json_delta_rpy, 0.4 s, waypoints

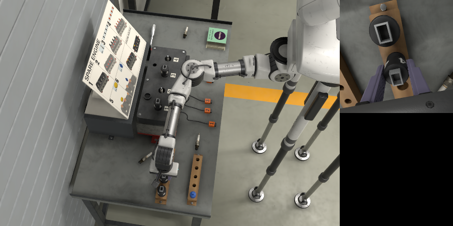R 650 438 62, 1 0 -100, 100 0 1, 35. Base. Camera 530 1017 1681, 8 -48 -87, -99 -16 0

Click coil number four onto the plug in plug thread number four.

{"arm": {"position": {"x": -0.1, "y": -0.3, "z": 57.9}, "grip": 0.23}}
